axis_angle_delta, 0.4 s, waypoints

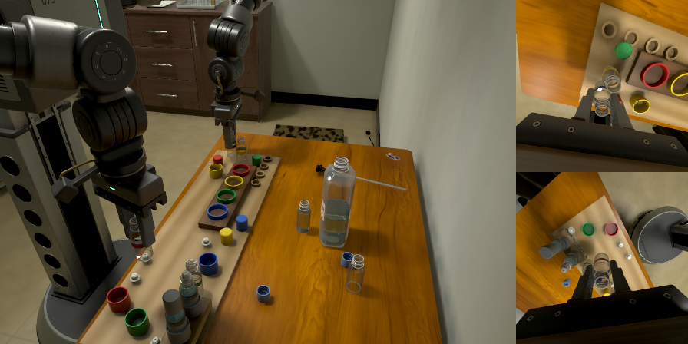R 460 -344 164, 0 0 -100, -96 27 0, 29. L 419 153 68, 0 -1 -100, 11 -99 1, 29. Base. Camera 794 -728 590, -26 79 -55, 95 31 -2

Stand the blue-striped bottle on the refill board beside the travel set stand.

right position: 0.0 0.0 0.0; gripper: 2.4
left position: 0.0 -1.0 8.8; rotation: 0.07 0.04 1.00 6.0; gripper: 2.4
base: 0.0 0.0 0.0
